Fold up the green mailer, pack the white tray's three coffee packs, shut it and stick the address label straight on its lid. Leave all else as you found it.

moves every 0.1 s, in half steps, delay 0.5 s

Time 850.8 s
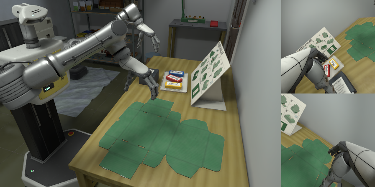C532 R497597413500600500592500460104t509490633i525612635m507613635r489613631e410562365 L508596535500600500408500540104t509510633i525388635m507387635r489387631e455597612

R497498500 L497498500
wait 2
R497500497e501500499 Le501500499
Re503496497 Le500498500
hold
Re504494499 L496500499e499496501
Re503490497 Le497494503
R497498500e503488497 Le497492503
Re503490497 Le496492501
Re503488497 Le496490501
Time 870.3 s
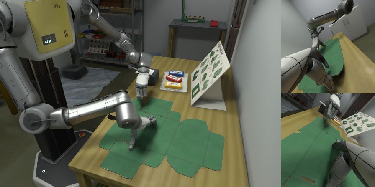C532 R496660412502600499555500583104t506460614i525642612m507643612r488643608e399616394 L495645472498598480510520597012t516471623i518432623m507453580r489456572e466598584

L474520447504490499500t499506503e474546441
L478534451506490500500t499508503
L481546459506490500500t498509503
Rm497494505 L487548471504492499500t499509502
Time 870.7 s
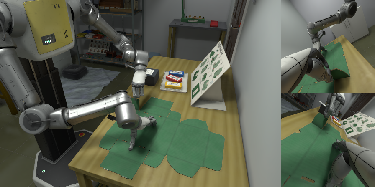C532 R496660412502600499555500583104t506460614i525643612m507644612r488643608e399616394 L490640460498598481508520598000t519453618i518432623m507453580r489456572e466605574

L493544482501494499500t499508502
L496532490500496500500
Rm497494506 L499520496t500504501
Rt500503502
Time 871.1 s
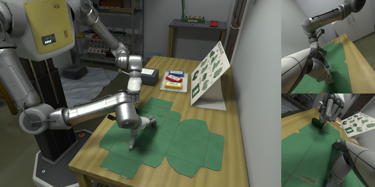C532 R496660412502600499555500583104t506460614i525643612m506644612r488643608e399616394 L485646449499599485501515599000t518459621i518432623m507453580r489456572e461614562

L501500501
Rm497493506 L507470513500508500500
L515438525499516499500t500501501
L530432535494518500500
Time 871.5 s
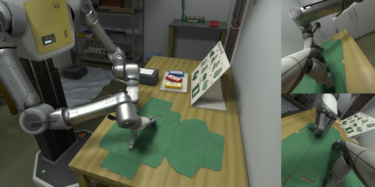C532 R496660412501600499555500583104t506460614i525643612m506644611r488643608e399616394 L483654445500599486497514599008t517467622i518432623m507453580r489456572e457617559

L549442539487516502500t501498499
L576460537492510503500e553444537
Rt500503503 L601476534500504500500e557446516
Rm498493507 L616492524503502500500e555450498
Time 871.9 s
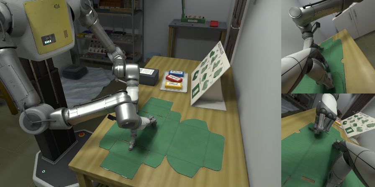C532 R496660412501600499555500583104t506460614i525643612m506644611r488643608e399616394 L484650447500599486501514599010t516469623i518432623m507453580r489456572e462613563

L620504514
Rm498492507 L617516502
L616526495
L614530491497500500500
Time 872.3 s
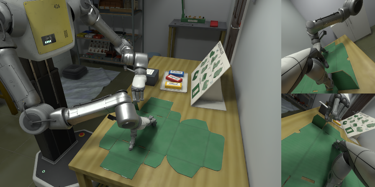C532 R496660412501600499555500583104t506460614i525643612m506643612r488643608e399616394 L497639455498598481510519598008t517467622i518432623m507453580r489456572e474601570

L610534490
L589548492499498499500
Rt500504503 L561556495
L528538497
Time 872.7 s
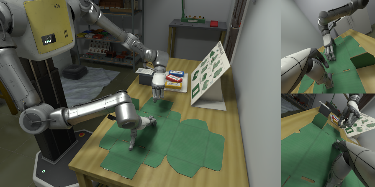C532 R496660412502600499555500583104t506460614i525643612m507643612r488643608e399616394 L523641457498598481510519598008t517467622i518432623m507453580r489456572e485593563

Rm497491506 L507514498500500497500
hold
hold
Rm497491507
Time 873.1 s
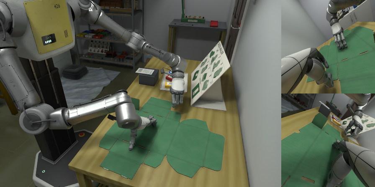C532 R496660412502600499555500583104t506460614i525643612m507643612r488643608e398616394 L544650456497598479510521597008t517467622i518432623m507453580r489456572e491591548

hold
L501502499
Rt500504504
hold
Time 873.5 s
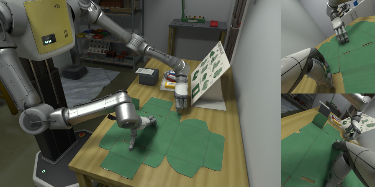C532 R496660412501600499555500583104t506460614i525643612m507643611r488643608e399616394 L547654456498598479510521597008t517467622i518432623m507453580r489456572e490592547

hold
L499514496500498500500
Rm497490508 L494524492
L493518487
Rt500505504 L491506483
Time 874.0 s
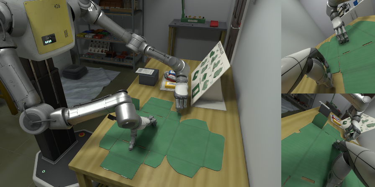C532 R496660412501600499555500583104t506460614i525643612m506643611r488643608e399616394 L547654455498598479510521597008t517467622i518432623m507453580r489456572e491592547

L493502485
L491502486
L493502487t501495500
L494500492t501493500
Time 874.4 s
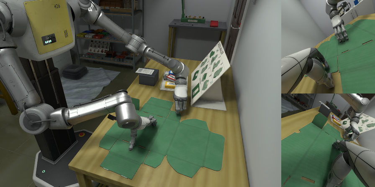C532 R496660412502600499555500583104t506460614i525643612m506643612r488643608e399616394 L546657454498598479509521597008t517467622i518432623m507453580r489456572e490593545

L494496492t502491499
L494490492t502489498
L494482492t502488497
L491476489t503486497
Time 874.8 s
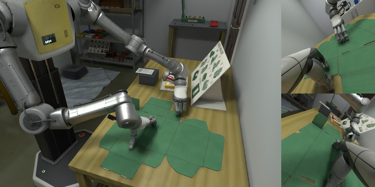C532 R496660412502600499555500583104t506460614i525643612m506643612r488643608e399616394 L545656452499598479510521597014t516473623i518432623m507453580r489456572e490593544

L490472485t503485496
L488468478t503484496
Rt500505505m498490507 L484464471t503483495
L480462464t504482495
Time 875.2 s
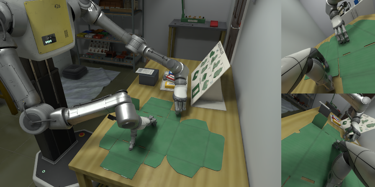C532 R496660412502600499555500583104t506460614i525643612m506643612r488643608e398616394 L545654452499598480510521597014t516473624i518432623m507453580r489456572e490593545

Rt500506505 L474468452t504482495
L471478441500498503500
L471492438501494501500
L475500440503492500500t500500501
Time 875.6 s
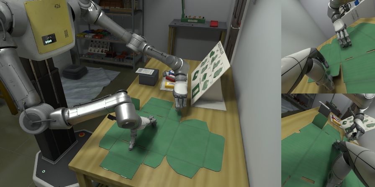C532 R496660412502600499556500583104t506460614i525643612m506643612r488643608e398616394 L544647450499598480510520597013t516472623i518432623m507453580r489456572e491591546

L475510442504490499500t499504503
Rm499489507 L475520445504488499500t499506503
L478536451506490500500t499508503
L482546458506490500500t499509503
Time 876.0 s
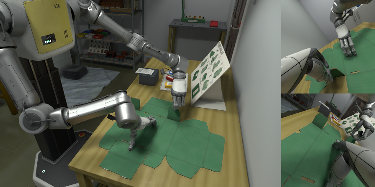C532 R496660412501600499556500583104t506460614i525643612m506643612r488643608e398616394 L539641439498598480508520598000t519454618i518432623m507453580r489456572e492591542

R494530503500500506500 L485550469503492500500t499508503
Rm499489508 L491546480501494499500t499507502
L496534490501496499500
L500518497
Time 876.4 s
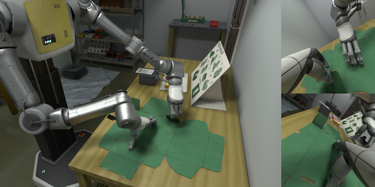C532 R496660412502600499556500583104t506460614i525643612m506643612r488643608e398616394 L533645427500599484500516599000t518458620i518432623m507453580r489456572e490594533

L500510500t500502501
Rt501507506m500488508 L501504501
L504474513500508500500
L510442527497516500500
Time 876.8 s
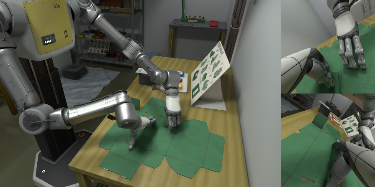C532 R496660412502600499556500583104t506460614i525643612m506643612r488643608e398616394 L531654422501599486495514599008t517467622i518432623m507453580r489456572e486597527

R494530503 L508432544492518500500
L502442561490516502500t500499499
L500462583493510502500t501498499
Rm500488508 L500476600497506503500
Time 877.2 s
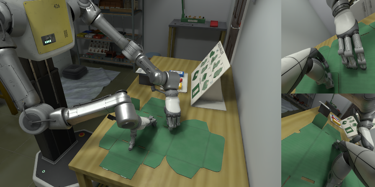C532 R496660412501600499556500583104t506460614i525643612m506643612r488643608e398616394 L532652423501599487498513599009t517468623i518432623m507453580r489456572e487597528

L500490612500504503500
L500498615500506503500
L498512615494510503500
L498524615489514503500
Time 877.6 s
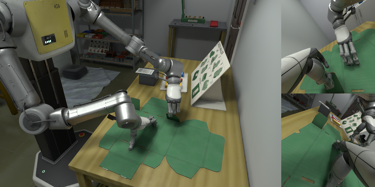C532 R496660412501600499556500583104t506460614i525643612m506643612r488643608e398616394 L532640436500598481508519598009t517468622i518432623m507453580r489456572e490593543

L496534616487518504500
L495538609487518504500
L497550583489514503500
L498558557492510503500
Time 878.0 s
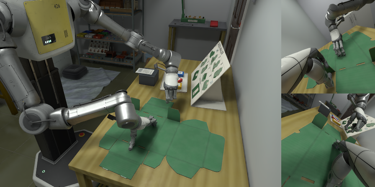C532 R496660412501600499556500583104t506460614i525643612m506643612r488643608e398616394 L532640460498598479512521597008t517467622i518432623m507453580r489456572e487591564

L499538527
Rt501508506 L499512507
hold
hold
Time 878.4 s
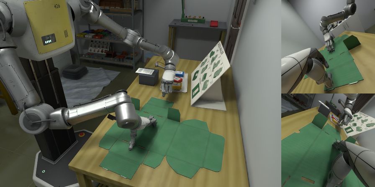C532 R496660412502600499556500583104t506460614i525643612m506643612r488643608e398616394 L531649482493595470523531592008t517467622i518432623m507453580r489456572e480592575

Rt501508507m500487509 L501512493500502500500
L501522484500504500500
L497516480
L494506480
L491504483
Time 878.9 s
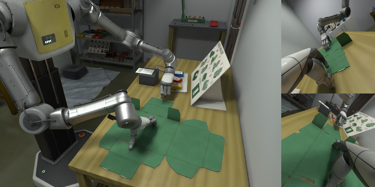C532 R496660412501600499556500583104t506460614i525643612m506643612r488643608e398616394 L530654486492595468524533591008t517467622i518432623m507453580r489456572e478593575

L491504483
L493502485t501495500
L494502489t501493500
L496498490t502490499
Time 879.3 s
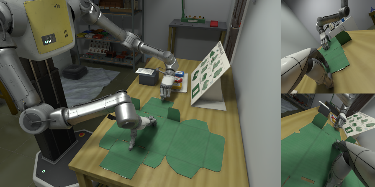C532 R496660412502600499556500583104t506460614i525643612m507643612r488643608e398616394 L530656483491595469526533591008t517467622i518432623m507453580r489456572e479595572

Rt501509507 L496492490t502488499
Rm500487508 L494484489t503487498
L493478487t503485497
L493470482t503483496
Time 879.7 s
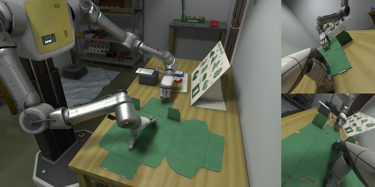C532 R496660412502600499556500583104t506460614i525643612m506643612r488643608e398616394 L530656482491595469526532591015t516474623i518432623m507453580r489456572e479595572

L488464475t504481495e507488507
L482458464t504479494
L481462462t504478494
L497486494t504477494
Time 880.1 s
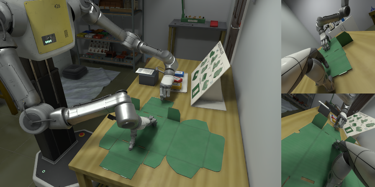C532 R496660412502600499556500583104t506460614i525643612m507643612r488643608e398616394 L529653481491595469526532591016t515475624i518432623m507453580r489456572e479594573

Rt501509508m501489508 L515520534t503482496
L521556548t501493499
Rm500489508 L519572541t498509503
L510550521t498514504
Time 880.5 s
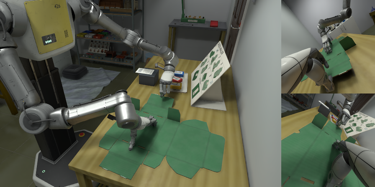C532 R496660412502600499556500583104t506460614i525643612m506641612r488643608e398616394 L528644478492595470526531591013t516472623i518432623m507453580r489456572e481590575

L503518506t498512503
Rm500490508 Lt499506502
hold
Rt501510508 L499500496
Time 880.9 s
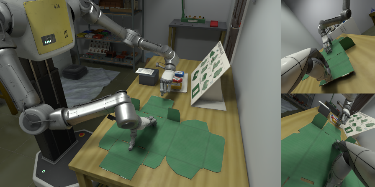C532 R496660411502600499556500583104t506460614i525643612m506642612r488643608e398616394 L531651484491594469526533591000t520452618i518432623m507453580r489456572e479593574

Rm501490507 L491504478t500501500
L484508462
Rm501491507 L484498462496500501500
L484484468492500503500
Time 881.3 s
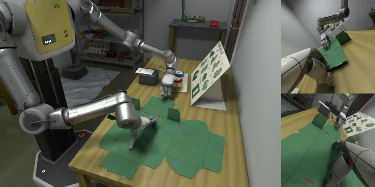C532 R496660412502600499556500583104t506460614i525643612m506642612r488643608e398616394 L531655486491594468526533591006t517465622i518432624m507453580r489456572e479594573

L487466471497500500500t500497499i500502499m500500499r500500499
L485452466508500497500t500499500i499500500m500500499
L481448456517500494500i500500501m500499500e525470502
L475450445520500494500t500499500i500499501m500500501
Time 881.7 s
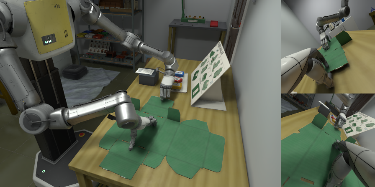C532 R496660412502600499556500583104t506460614i525643612m506642612r488643608e398616394 L529656481491594468526533591009t516469623i518432623m507453580r489456572e479596571

Rm501492506 L468448433518500495500
L462446421515500496500r500500501
L458452414510500498500t501493499
L456464410t502488498r500501500
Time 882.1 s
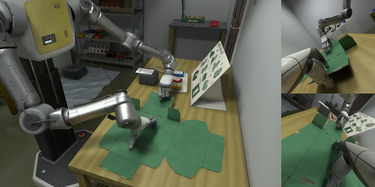C532 R496660412502600499556500583104t506460614i525643612m507642613r488643608e398616394 L526648474492595470526531591008t517467622i518433623m507453580r489456571e481592572

L456482410t503481497
Rm501493506 L459500413t505476496
L468508433t504478495m500501499r500501499
L481504459
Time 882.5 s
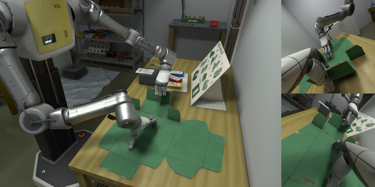C532 R496660412502600499556500583104t506460614i525643612m506642612r488643608e398616394 L519636460496598483527517595019t515478624i518432624m507453581r489455572e488588565

L501494504t501495499
L522484543t500498500i500502499
L531480563t500501501
L532484565t499506502i500502499
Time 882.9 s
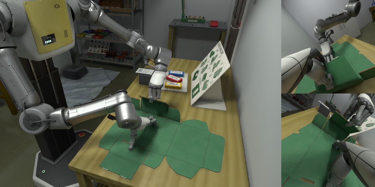C532 R496660412502600499556500583104t506460614i525643612m507642612r488643608e398616394 L510632442495599484528516595004t518463621i518431624m507453581r489456572e490591552

L532498565496500501500t499508502
Rt501511508 L532514565492500503500t499507501i500503498m500499501
Rm500493506 L532524565490500504500t499505501
L532526565490500504500
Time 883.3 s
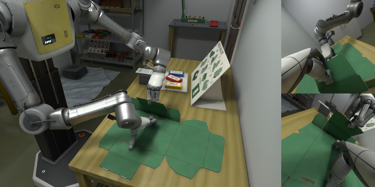C532 R496660412502600499556500583104t506460614i525643612m507642612r488643608e398616394 L512630445495599483527517595000t519457620i518431624m507453580r489457571e490589558

L532528565490500504500i501504498
L531524560492500503500i500504498m500499502
Rm501494506 L522484543
L515442525i500499501m500500501
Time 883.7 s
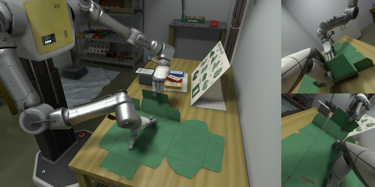C532 R496660412502600499556500583104t506460614i525643612m506642612r488643608e398616394 L519630460494597479527522594007t517465622i518430624m507453579r489457571e487587569

L507450510500500500500
Lm500500499
Lm500500499
Rt501511509
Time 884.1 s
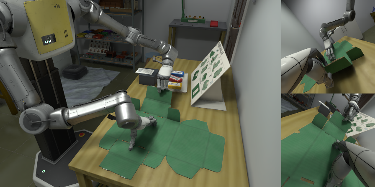C532 R496660412502600499556500583104t506460614i525643612m506642612r488643608e398616394 L525634473492595471526530592007t517467622i518433623m507453580r489457571e484586576

R493526502 L497500494503500500500
R493504502 L487496473511500497500
R489478497m501495506e503500500 L475494448520498494500
R466460472 L469490434523496494500
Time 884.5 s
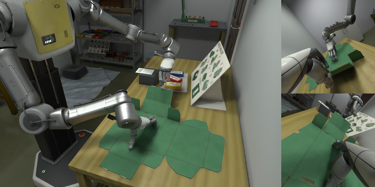C532 R496660412502600499556500583104t506460614i525643612m506642612r488643608e398616394 L527626475492595471526530592008t517467622i518432624m507453580r489457571e485583578

R440450447t500502501m500501498 L465488435524496493500
R425448433t499493494m499504495 L464486437524498493500
R428452436t499491492m499505495 L468490441521498493500
R457472461t499493494 L482496464513498496500
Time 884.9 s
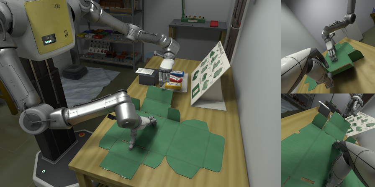C532 R496659412500600499556501583104t506464618i525643612m507641615r488643608e398616394 L525626472493597476526524593008t517467622i518432624m507453580r489457571e487583575

R486492486 L494498489
R499498499 L499500501
hold
hold
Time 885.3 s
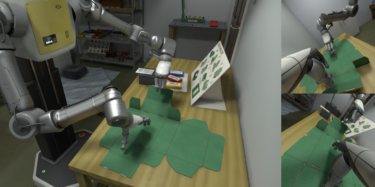C532 R484648401500600499556501583104t506466619i525643612m507641614r488643608e387616385 L519624458498600494525506597008t517467622i518432624m507453580r489457571e494581563

hold
L497498500
R497500500 L496498501
R497500500
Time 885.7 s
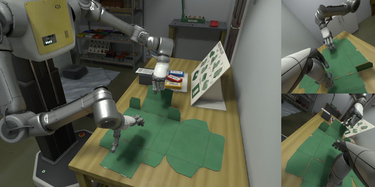C532 R480646397499600499556501583104t506461615i525643612m506643612r488643608e385616384 L518624455499600498524502597008t517467622i518432624m507453580r489457571e494581561

hold
hold
Ri499498502m500499501
Rt500505505i497492509m499484507r500491506
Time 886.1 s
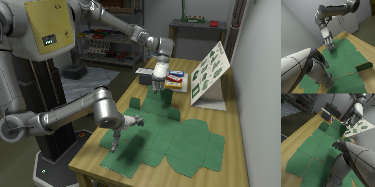C532 R480646397499600499556501583104t506461615i525643612m506643612r488643608e385616384 L517624455499600498524502597008t517467622i518432624m507453580r489457571e494581561

Rt501515512i494486514m498440506r498453514
Rt502524515i493475518m500415480r499415493
Rt502521512i495477514m502431461r501419461
Rt502514507m503468465r502454457
Rr502487471 L497498500
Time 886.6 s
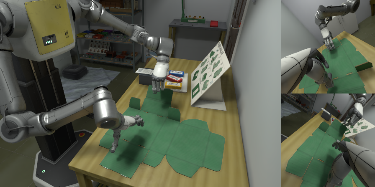C532 R480646397499600499556501583104t506462616i524640615m506638615r489641610e385616384 L517624456499600498524502597008t517467622i518432624m507453580r489457571e494581562

Rm500498495
Rr500500495
R482498496503504497500t501503501i500492501r500500498 L490506485
R455494489508512491500t501506500i500489501 L477516458
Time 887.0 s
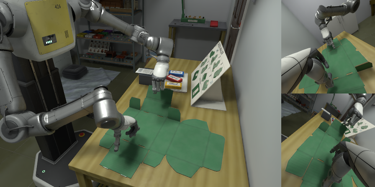C532 R480647397499600499556502583078t508487632i517614634m507549585r488546583e385616384 L517624456499600498524502597008t517467622i518432624m507453580r489457571e494581562

R435492484514516488500t502509501i500488501e420524517 L466522437
R428492483515518487500t502510500i500490500 L462524430
R426494484515518487500t502510500i500490496 L464528431
R429494484515518487500t502510497i500490493 L466528434
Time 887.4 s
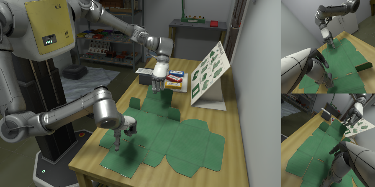C532 R479646397500600500557500582072t509491633i517610635m507547580r489543572e383616384 L516625454499600498524502597008t517467622i518432624m507453580r489457571e494582560

R446496490513514490500t502510493i499491490 L475520451
R473498496t503510491i500491492 L485508478
Rt502509491i500491495
Rt502509495i501490499
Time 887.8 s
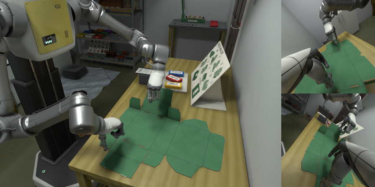C532 R464645394510599509567486573051t511503634i517593634m507547580r489543571e364621388 L509631440499600498524502597008t517467622i518432624m507453580r489457571e493587548

Rt501509498i501490500
Ri501495500 L499498501
Rt501505500i501495500
R500498503t501504500i501496500 L500498503
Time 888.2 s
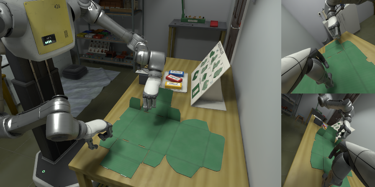C532 R457644392516598514570479568030t514517624i517580624m507547580r489543571e354622391 L506633433499600498524502597008t517467622i518432624m507453580r489457571e493590542

Rt501504500
R500498503t501505500i500498500 L500498503
Rt500502500
Rt500504499i500496499m500500499r500500499
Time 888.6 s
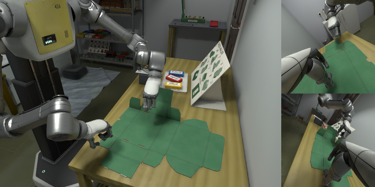C532 R458644392515598514570479568017t516526622i518571624m507547580r489543571e355622391 L506633433500600498524502597008t517467622i518432624m507453580r489457571e492590542

Rt501502500i499500500m500500501r500501500
Rt500503499i500498499m500501500r500500499 Lt499503503i499494505m499500505
Rt500506499i501495498m500500498r500500498 Lt497515510i499481511m499497522
Rt501509497i502491496m500500496r500500497 Lt494530512i502468512m498474545
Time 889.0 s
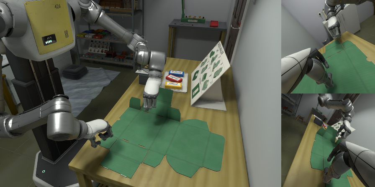C532 R458644393515598514570479568010t516531622i518568624m507547580r489543571e355622391 L506633433500600498524502597008t517467622i518432624m507453580r489457571e493590542

Rt500508498i501493497r500500497 Lt494535507i504466505m499450546
Rt500505499m500500497r500500497 Lt496527500i506478499m501441528
Rt499502500i500499500m500500497r500500497 Li506490498m502465508
Rt499501500m500500497r500500497 Lt499506498m502482500
Rt499501499m500500497r500501497
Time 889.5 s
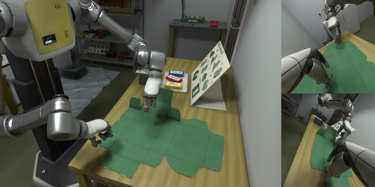C532 R458644393515598514570479568003t517536621i519564622m507547578r489544569e355622391 L506633433500600498524502597025t514476630i517418633m506452597r489457571e493590542

Rt499494502i499506503m500500503r500500502 Lt500497501i501500500m500501500
Rt498491503i498509504r500499506 L499512501t501493501i500504501m500507500
Rr500499506 L499530501t502490501i500507501m500510500
R499508501t499496501i499504501m500500502r500500504 L499540501t502490500i500509500m500510500
